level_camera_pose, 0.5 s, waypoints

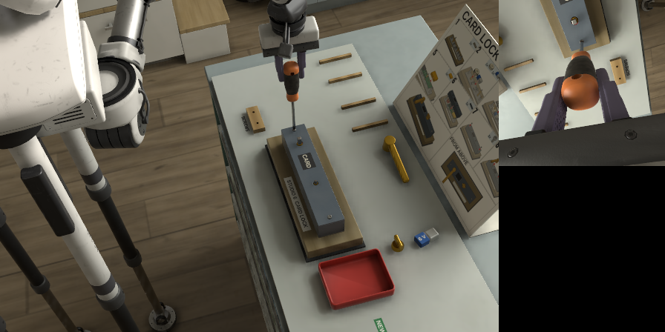R -1 892 981, 0 100 1, -99 0 -14, 31. Base. Camera 2013, -7 77 64, 100 10 0
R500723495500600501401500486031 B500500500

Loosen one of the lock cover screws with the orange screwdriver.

R500721495500600501419499558023
